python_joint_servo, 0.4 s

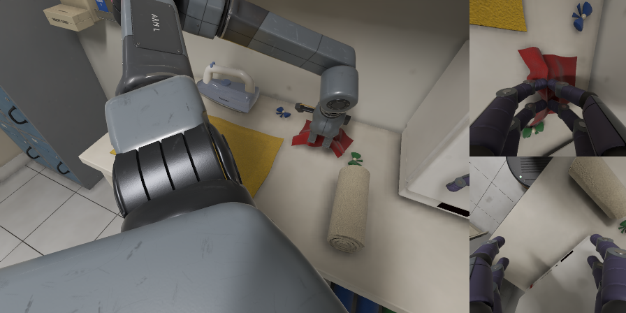R joints 92 13 -83 90 92 -97 -12, 608 105 198, 0 0 -100, 0 100 0, 151, tips 22 -87 176, 22 87 176, -22 87 176, -22 -87 176. L joints 10 105 -28 113 -110 59 74, 528 525 58, 32 32 -89, 63 63 45, 0, tips 22 8 176, 22 -10 177, -22 -10 176, -22 8 177. Torso joints 664. Head 71 49. Camera 75 74 603, 21 62 -75, 95 -32 0
right.servo_j([1.599, 0.230, -1.449, 1.579, 1.601, -1.700, -0.217])
right.gripper.move(0.151)
right.move_thumb(0.022, -0.087, 0.176)
right.move_index(0.022, 0.087, 0.176)
right.move_middle(-0.022, 0.087, 0.176)
right.move_ring(-0.022, -0.087, 0.176)
left.servo_j([0.174, 1.833, -0.483, 1.974, -1.925, 1.022, 1.298])
left.gripper.move(0.000)
left.move_thumb(0.022, 0.008, 0.176)
left.move_index(0.022, -0.010, 0.177)
left.move_middle(-0.022, -0.010, 0.176)
left.move_ring(-0.022, 0.008, 0.177)
torso.move(0.664)
head.move(1.244, 0.853)

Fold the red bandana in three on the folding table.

right.servo_j([1.599, 0.233, -1.449, 1.583, 1.600, -1.699, -0.216])
left.servo_j([0.173, 1.850, -0.497, 2.016, -1.981, 1.004, 1.365])
left.move_thumb(0.022, -0.017, 0.163)
left.move_index(0.022, 0.026, 0.156)
left.move_middle(-0.022, 0.025, 0.156)
left.move_ring(-0.022, -0.026, 0.156)
